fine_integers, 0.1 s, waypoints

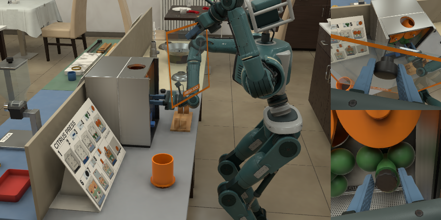R 560 56 912, 100 0 0, 0 -99 12, 42. L 343 388 1324, 66 -36 -67, -48 -88 -1, 35. Base. Camera 253 1855 1685, 12 -90 -41, -99 -13 -1
55981,5571,91174,21553,1382,21643,4185,34276,38793,132404,26121,-6774,11734,3509,0,0,0

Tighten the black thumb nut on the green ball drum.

55882,5543,91165,17318,7594,17316,4185,34280,38687,132570,26116,-6774,11825,0,-54,10,-1
